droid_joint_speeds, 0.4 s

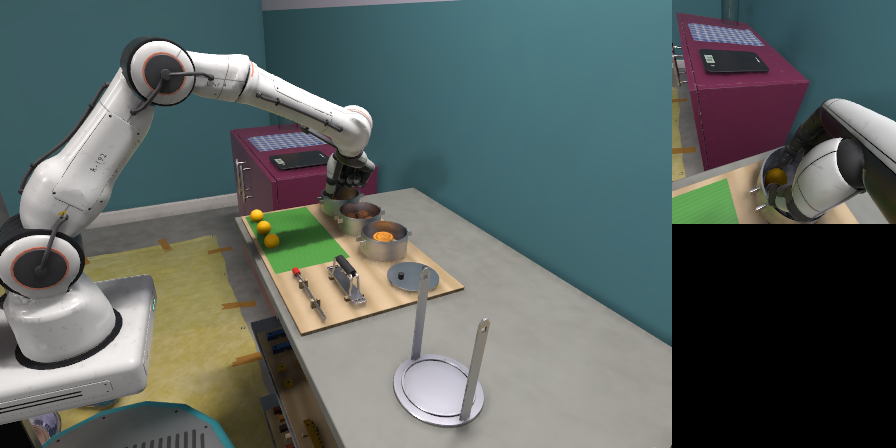R joints -15 35 81 35 59 -74, 670 337 59, -23 25 -94, 64 77 5, 14, tips 21 42 177, 22 92 178, 9 62 100, -14 57 89, -31 56 81. Torso joints 374. Base. Camera 348 -704 508, 27 85 -45, 95 -30 0

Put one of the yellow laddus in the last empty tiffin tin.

[-0.01, -0.18, -0.01, -0.16, 0.09, 0.15, 0.81, -0.001, -0.019, -0.001, -0.002, 0.017, 0.000, -0.002, 0.000, 0.007, 0.000, 0.000, 0.006, 0.002, -0.002, 0.005, 0.000, 0.000, 0.000, 0.000]
